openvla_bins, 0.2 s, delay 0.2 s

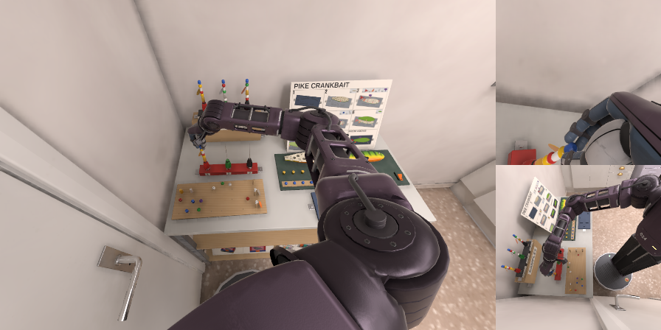R -172 -70 669, 0 59 81, -81 -47 34, 8, tips 12 29 105, 20 49 106, 5 49 106, -8 34 56, -18 33 50. Base. Head -34 54. Camera 669, 0 -59 -81

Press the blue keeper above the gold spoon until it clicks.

128 127 127 128 128 128 0 128 129 128 128 127 128 128 128 128 128 128 127 128 128 127 128 128 128 128 128
